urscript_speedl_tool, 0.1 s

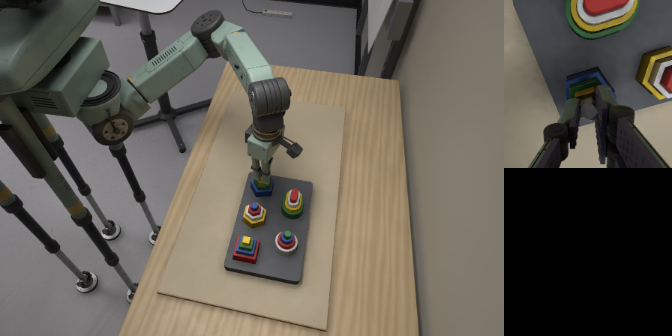R 32 722 550, -1 100 -1, -50 -1 -87, 14. Base. Camera 820, 0 79 62, 100 0 0

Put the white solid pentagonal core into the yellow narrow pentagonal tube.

speedl(in_tool([0.000, 0.000, 0.000, 0.00, 0.00, 0.00]), a=5)
rq_move(198)
set_base([0.000, 0.000, 0.00])
